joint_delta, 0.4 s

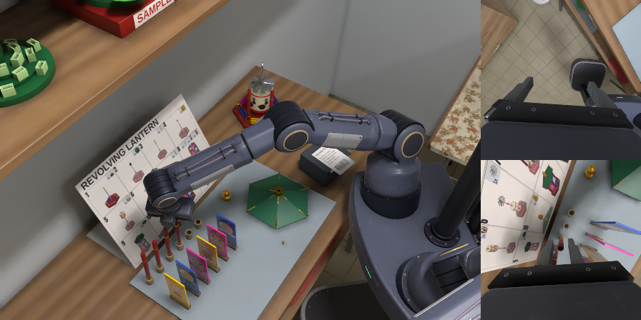R joints -17 72 -19 40 -16 81 -59, 643 -147 150, -8 -26 -96, -96 29 0, 28. L joints 13 4 -9 88 -18 82 -20, 373 428 374, 0 0 -100, 0 -100 0, 110. Torso joints 577. Base. Camera 603 616 1257, -11 -64 -76, -99 15 1

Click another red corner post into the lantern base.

R501502500494501505504472 B500500500
